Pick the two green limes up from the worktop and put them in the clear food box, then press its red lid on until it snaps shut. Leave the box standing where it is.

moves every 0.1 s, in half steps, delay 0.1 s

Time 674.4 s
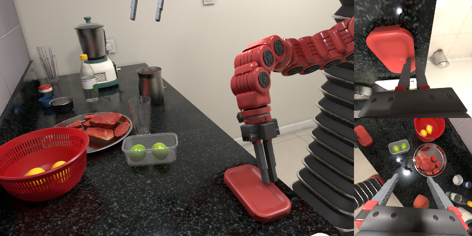C525 R471522487479590462407494536080e526480534 L548609382515591460594500534011e576548441

L503498501500500500500
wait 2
L502496499
L502478499
L502456499500504500500
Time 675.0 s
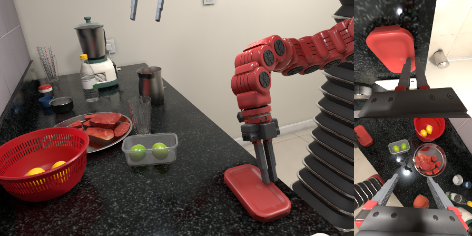C525 R471522487479590462407494536080e526480534 L549608382514591460594500534011e576548441

L497436499500516500500
L489428502498530501500
L474432505498538501500
L459448510498544501500
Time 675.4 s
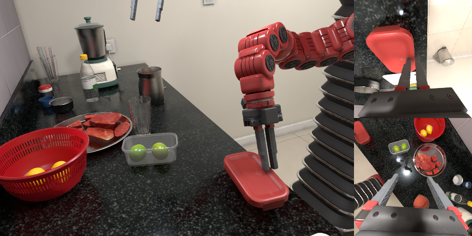C525 R471522487479590462407494536080e526480534 L547598382509591459597501523011e576544444

L447462511499544503500
L439476513499546503500
L436484516501546504500
L435488518501546504500
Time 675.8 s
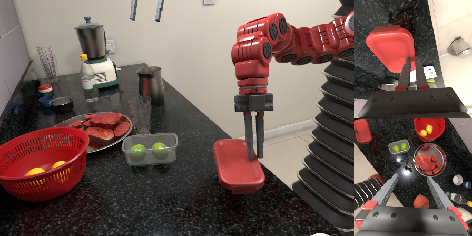C525 R471522487479590462407494536080e526480534 L537592384497591458600502496011e575540447

L435490518499544506500
L435490518499544506500
L437490520499544506500
L438490522501546504500
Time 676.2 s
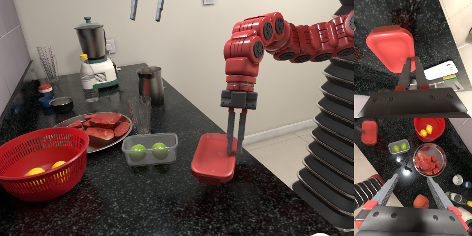C525 R471522487479590462407494536080e526480534 L524590388482590461594504466011e573538447

L437492524501546504500
L438490526501546504500
L439490528501546504500
Re497500499 L442490528501546504500e489500476
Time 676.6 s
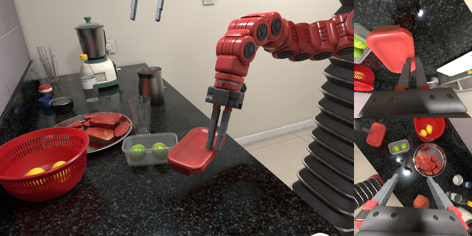C525 R471522487479590462407494536080e526480534 L514589392472590467582505443011e572536445

Re497500499 L441492531501546504500e487506473
L444494532501544504500
L441492531501544504500
L443490530502546503500
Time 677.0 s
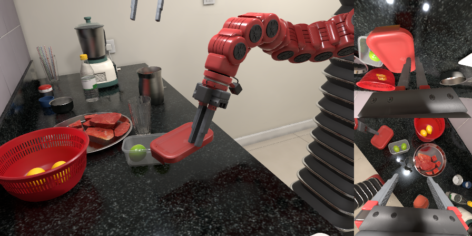C525 R471522487479590462407494536080e526480534 L503588398462589476563506423011e570536441

L442488528502546503500
L442490528502546503500
L442490528502546506500
L440488529502546506500
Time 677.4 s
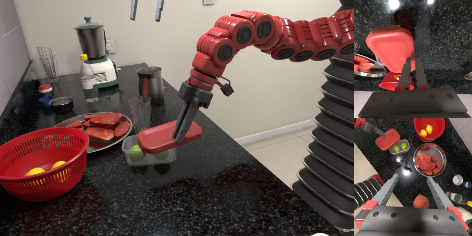C525 R471522487479590462407494536080e526480534 L491587403456589488539507408011e567534434

L440490529502546506500
L442496528502544503500
L449508524502536503500
L460516516504524502500
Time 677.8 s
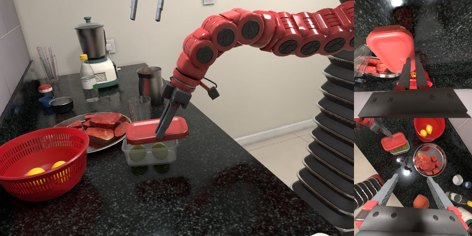C525 R471522487479590462407494536080e526480534 L479586408453588500512507401011e562528421

L479512509
L492502503
hold
hold
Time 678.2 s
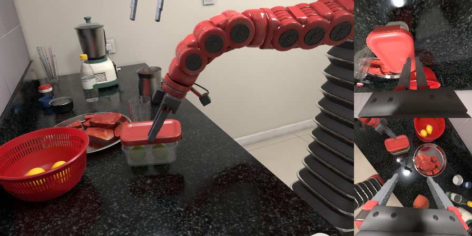C525 R471522487479590462407494536080e526480534 L475589410452588505505508400011e558523413

hold
hold
hold
hold
L504496502
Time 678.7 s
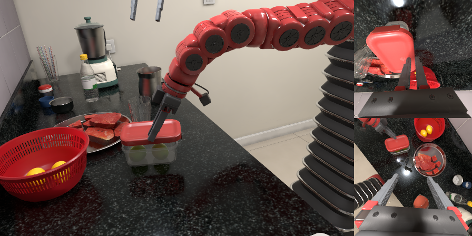C525 R471522487479590462407494536080e526480534 L475589410452588505505508400011e558523412

hold
L503496501
hold
hold
hold
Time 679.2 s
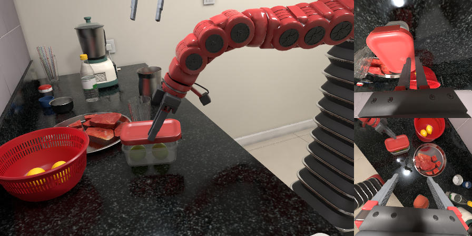C525 R471522487479590462407494536080e526480534 L475588410452588505505508400011e558523412

L506508501
L506518501499500503500
L506524501
L503520501
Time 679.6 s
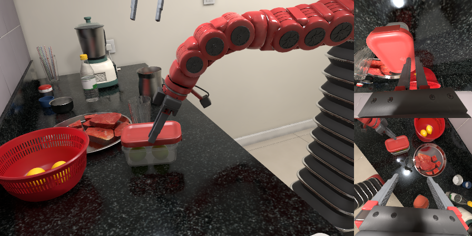C525 R471522487479590462407494536080e526480534 L475591410452587505505508400011e558525413

L499516498
L496510501
L494506499
L493500500
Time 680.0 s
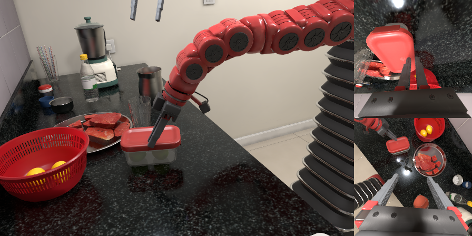C525 R471522487479590462407494536080e526480534 L474594410451587505505508400011e558525412

L496498501
L499500503
L506504501
L505506504
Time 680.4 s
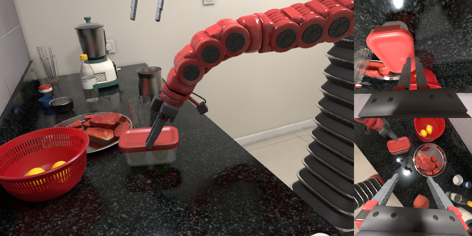C525 R471522487479590462407494536080e526480534 L473594410451587505505508400011e556524412

L505504508
L505502511
L505500511
L504500507497500499500
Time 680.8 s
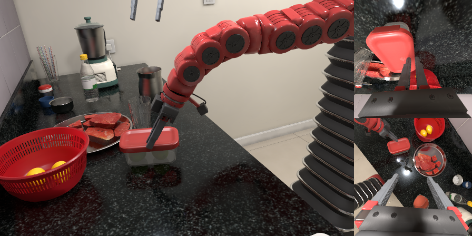C525 R471522487479590462407494536080e526480534 L473596412451587505505508400011e556525413

L505500504493500500500
L505502504490500499500
L504502502488500500500
L503500501488500500500
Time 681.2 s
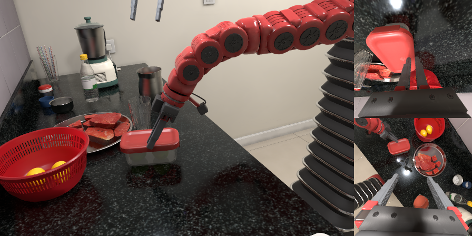C525 R471522487479590462407494536080e526480534 L473596412452588501505504400011e556525415

L503498501
hold
hold
hold
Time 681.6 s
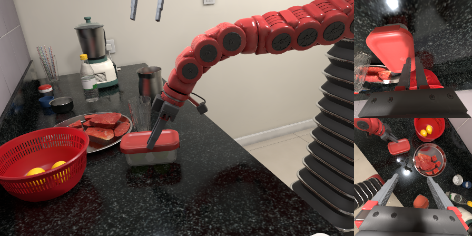C525 R471522487479590462407494536080e526480534 L473597412452587497505500400011e556526417

hold
hold
L504496499
hold
hold
L503498498
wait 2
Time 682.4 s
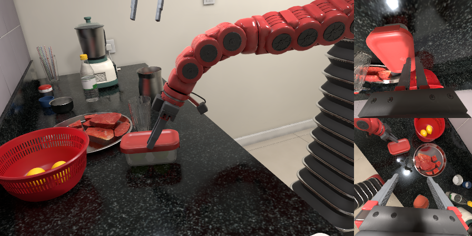C525 R471522487479590462407494536080e526480534 L473596412452587497505500400011e556526417

L504496499500500500510
L504496499500500500507
hold
L504498499
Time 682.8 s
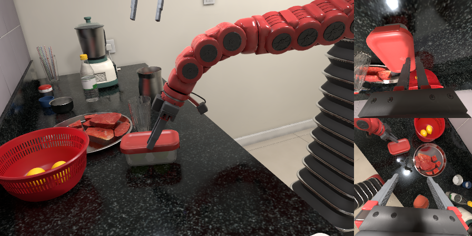C525 R471522487479590462407494536080e526480534 L473596412452587497505500400018e556526417

L504496499
L504484499e496486493
L504472502
L503466515
L502472532
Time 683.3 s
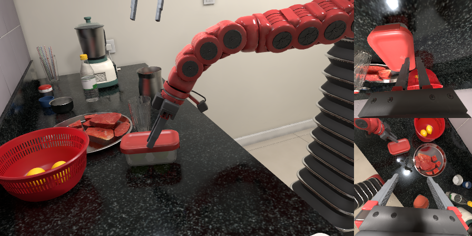C525 R471522487479590462407494536080e526480534 L474594412452587497505499400018e556525417

L500486548
L499502553500500500493
L501520545
L503528527
